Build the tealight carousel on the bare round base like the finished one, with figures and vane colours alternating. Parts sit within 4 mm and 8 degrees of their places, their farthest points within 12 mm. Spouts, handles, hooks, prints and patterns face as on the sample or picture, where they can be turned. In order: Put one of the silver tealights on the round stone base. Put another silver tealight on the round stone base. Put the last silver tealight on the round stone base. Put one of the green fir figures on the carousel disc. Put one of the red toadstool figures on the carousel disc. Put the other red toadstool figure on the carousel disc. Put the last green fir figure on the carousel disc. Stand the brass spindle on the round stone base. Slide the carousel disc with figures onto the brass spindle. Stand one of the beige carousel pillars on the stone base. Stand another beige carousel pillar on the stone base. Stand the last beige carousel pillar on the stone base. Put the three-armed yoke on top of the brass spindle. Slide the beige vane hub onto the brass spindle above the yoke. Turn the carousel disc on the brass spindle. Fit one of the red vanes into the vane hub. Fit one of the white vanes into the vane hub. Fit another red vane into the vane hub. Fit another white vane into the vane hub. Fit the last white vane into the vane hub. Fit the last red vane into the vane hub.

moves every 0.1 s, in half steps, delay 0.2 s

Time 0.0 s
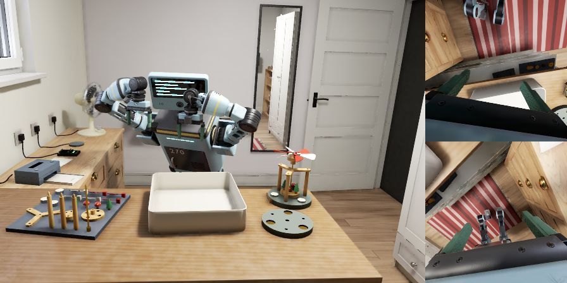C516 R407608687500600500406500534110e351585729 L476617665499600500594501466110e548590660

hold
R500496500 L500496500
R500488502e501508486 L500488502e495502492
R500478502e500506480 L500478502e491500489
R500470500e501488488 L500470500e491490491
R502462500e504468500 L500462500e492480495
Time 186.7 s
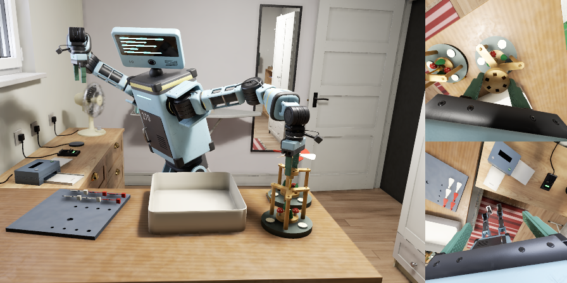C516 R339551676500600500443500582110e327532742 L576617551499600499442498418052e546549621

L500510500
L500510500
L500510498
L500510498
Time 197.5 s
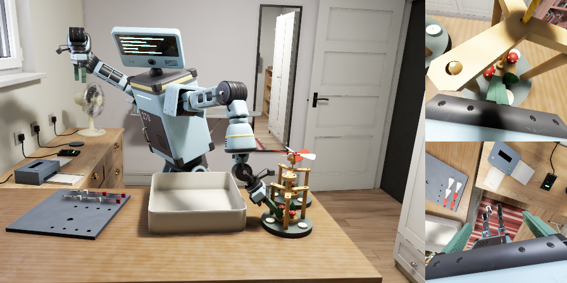C516 R339551676500600500443500582110e327532742 L568659553567573488485498401000e520548586

L496494498
L486488500500498500500
L480480498500494500500
L479468494500482498500
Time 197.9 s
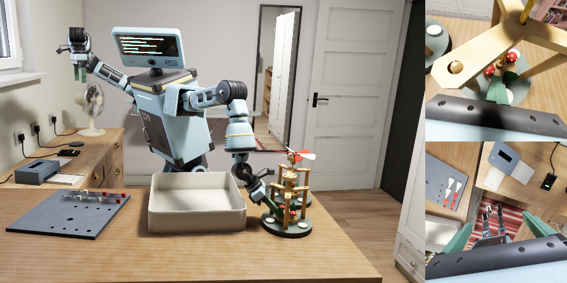C516 R339551676500600500443500582110e327532742 L567658553567573489485499401000e520547587

L481462488500470500500
L484470480500458500500
L487484473500450500500
L493500471500444500500
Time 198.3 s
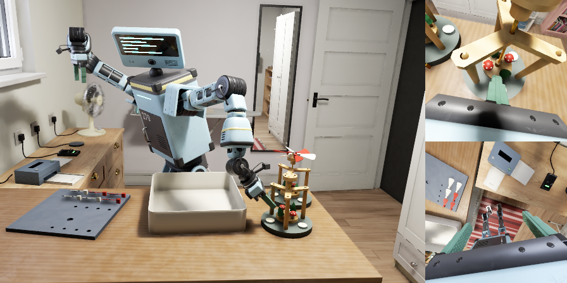C516 R339551676500600500443500582110e327532742 L563651551568573500501498400000e519544587

L499506470500444500500
L501510474500454500500
L504510481500468500500
L503506492500482500500
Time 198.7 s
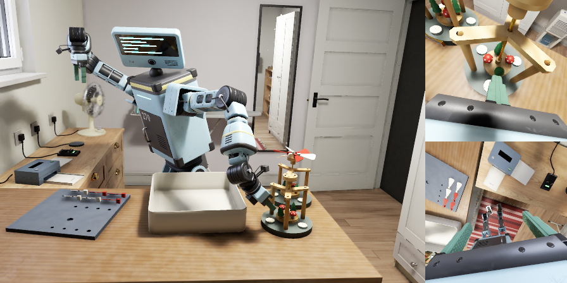C516 R339551676500600500443500582110e327532742 L561651544562574527540499409000e519554584

hold
hold
hold
hold
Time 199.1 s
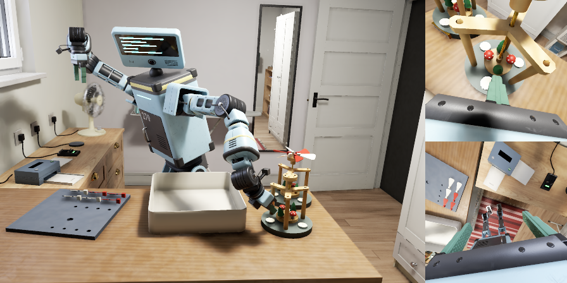C516 R339551676500600500443500582110e327532742 L562652543558574534551500414000e519562582

hold
L508500501
L514498502
L515500504
L513500505
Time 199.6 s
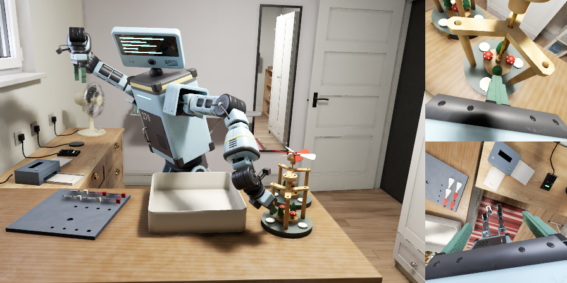C516 R339551676500600500443500582110e327532742 L563652543559574534551500414000e519562582

L511500505
L509498507
L509500507
L507500505
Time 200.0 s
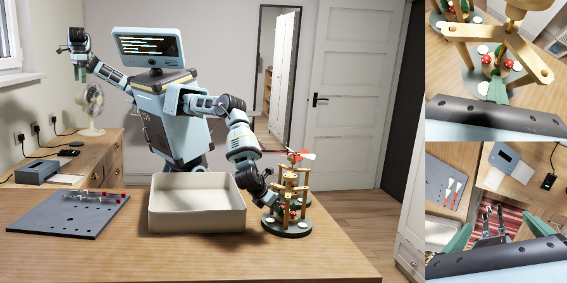C516 R339551676500600500443500582110e327532742 L565652544559574534551500414000e519562582

L504500504
L504500504
hold
hold
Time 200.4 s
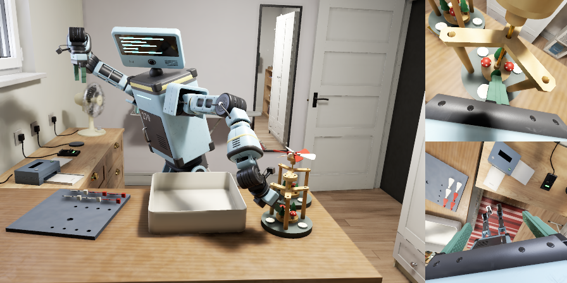C516 R339551676500600500443500582110e327532742 L567652545559574534551499414000e519561582

L498500496
L493498495
L485496492
L483496488
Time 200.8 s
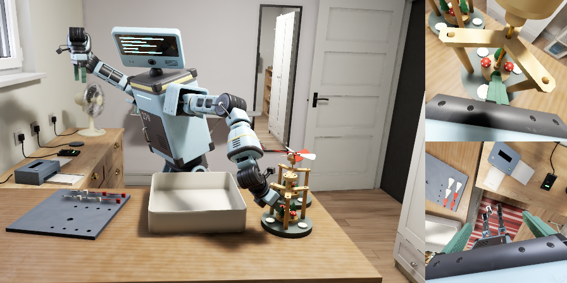C516 R339551676500600500443500582110e327532742 L567652545559574534551500414000e519561582

L487498491
hold
hold
hold
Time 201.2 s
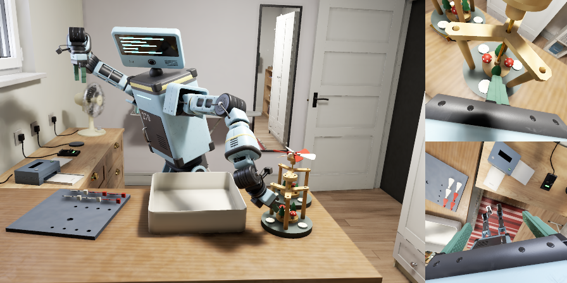C516 R339551676500600500443500582110e327532742 L564651543559574534551500414000e519562582

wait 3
L492474501
L480448504498502502500
L449438512495506507500
L414446520493510511529e506416534
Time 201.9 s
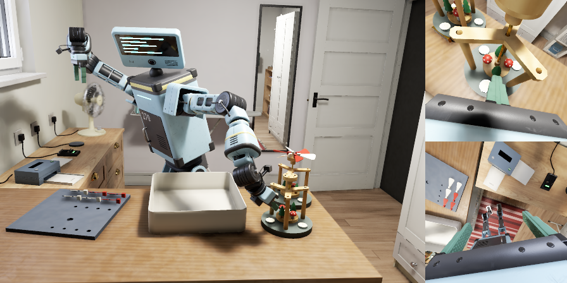C516 R339551675500600500443500582110e327532742 L563648543559574534550499414000e519560583

L390464524493512513500
L380482527494514515500
L376494528494514517500
L374498528494514517500
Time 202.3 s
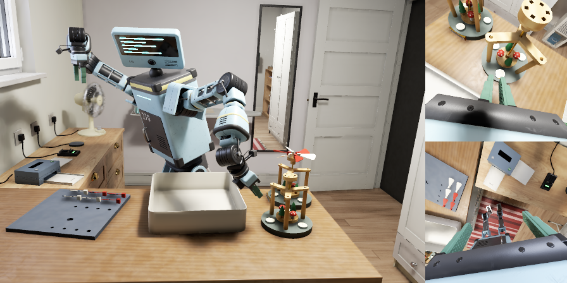C516 R339551676500600500443500582110e327532742 L544638548555580525543499410021e520543589

L372500528496514517500
L372500528496514519500
L372502528496514519500
L372500528496514519500
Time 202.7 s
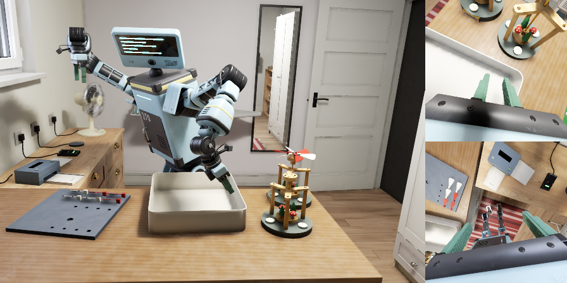C516 R339551676500600500443500582110e327532742 L516637554548587516533499406029e519536592

L372500528496514519500
L370500529496514519500
L371500531496514519500
L373500530498514516500
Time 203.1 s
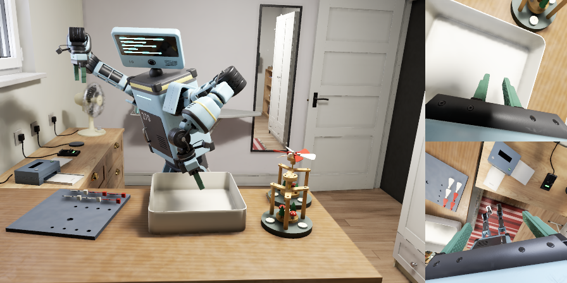C516 R339551676500600500443500582110e327532742 L489636560537593508522499403029e519537591

L375500530498514516500
L374500528498514518500
L386500527500512516500
L400498525500510514500
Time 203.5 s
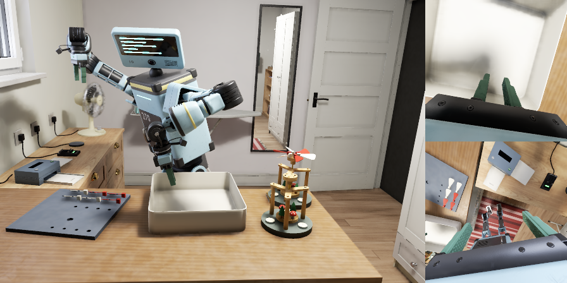C516 R339551676500600500443500582110e327532742 L461636567526597502511499401029e516550583

L404498523500510514500e455658477
L396500524500512516500e425628480
L380500527500514516500e405608480
L377514532500514516500e399572481
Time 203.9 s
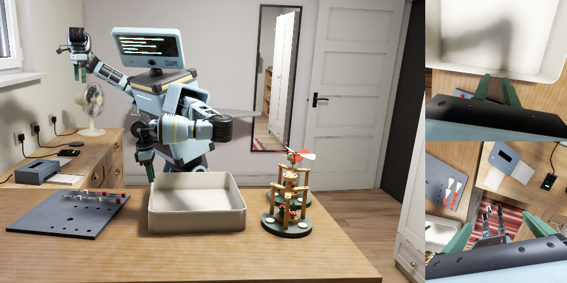C516 R339551675500600500443500582110e327532742 L440635572516599500504500400029e510581577

L381528529500514516500e410536484
L398554527502512514500e425536494
L420570521501510512500
L453576513501506508500
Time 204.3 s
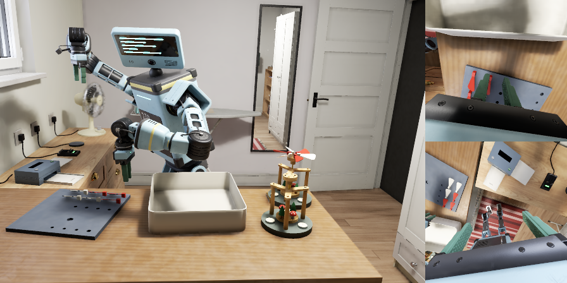C516 R338551676500600500443500582110e327532742 L413639579504600499493499400029e489598572

L481566506
L496538500500500502500
L502514500
L502502500
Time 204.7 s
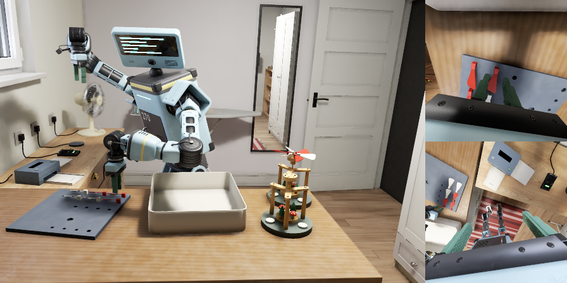C516 R339551676500600500443500582110e327532742 L404653581500600500490500401029e481606574

hold
hold
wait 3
L500522500502502500500
L500544500
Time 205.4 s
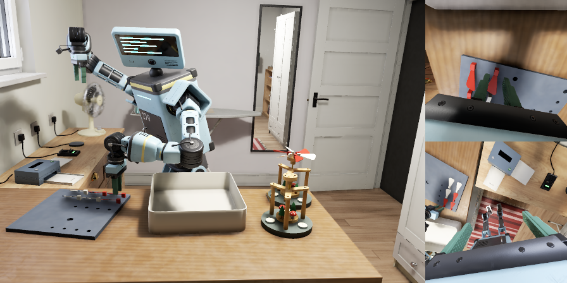C516 R339551676500600500443500582110e327532742 L405654581499600500490500401029e482607574

L500552500500502500500
L498544500500502502500
L500528500
hold
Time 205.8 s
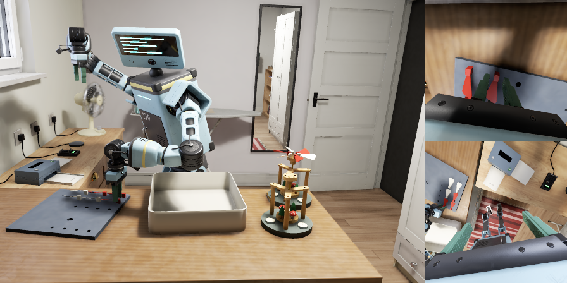C516 R339551676500600500443500582110e327532742 L404663581499600501488500401029e482609576

hold
L500500500500500500471
hold
hold
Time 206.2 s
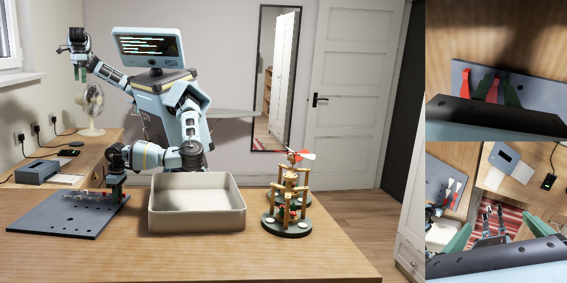C516 R339551676500600500443500582110e327532742 L404665581499600501488501401029e482610576

hold
hold
hold
L500480500
L500458500
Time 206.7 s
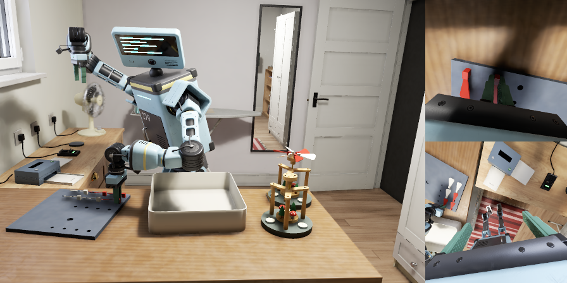C516 R339551676500600500443500582110e327532742 L404665581499600501488501401010e482610576

L506434497
L518424496
L545416491500502500500
L573414486
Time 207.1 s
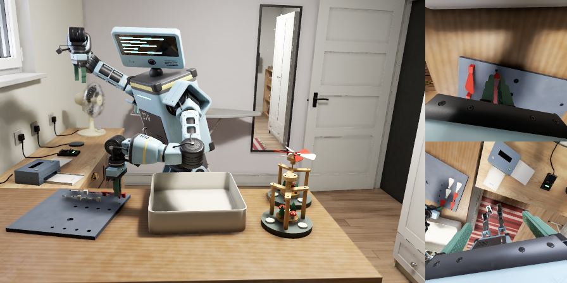C516 R339551676500600500443500582110e327532742 L405654581498600501488501401010e483607575

L597428483500502500500
L611448482500502498500
L613466481500504498500
Re500500502 L609476482e599352543
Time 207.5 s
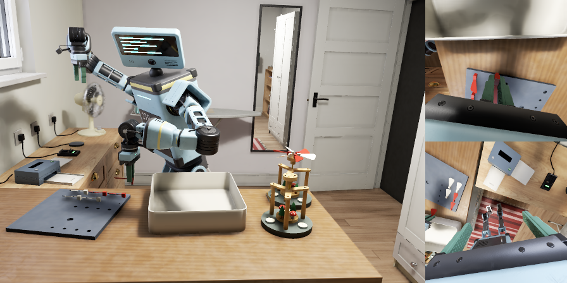C516 R339551676500600500443500582110e327532742 L423638578498600500486500401010e497593573

L611478482500502500500e587350563
L618478479500502500500e582360581
L624476478502504500500e567378591
L626476478e557402596
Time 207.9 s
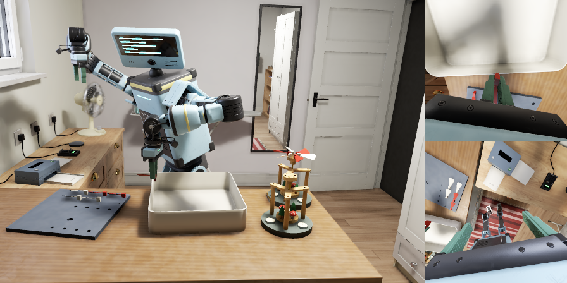C516 R338551676500600500443500582110e327532742 L447633574498600500484499401010e519562582

L624478478500502498500
L624478478
L624478478500504498500
L623478480500504500500
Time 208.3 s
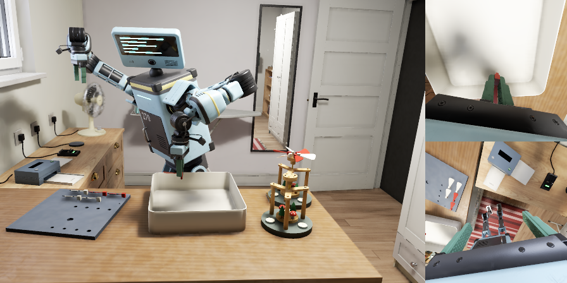C516 R339551676500600500443500582110e327532742 L474628569498600500482500402010e532540603

L623478480500504500500
L623478480e527502561
L622478478500504498500
L622478478
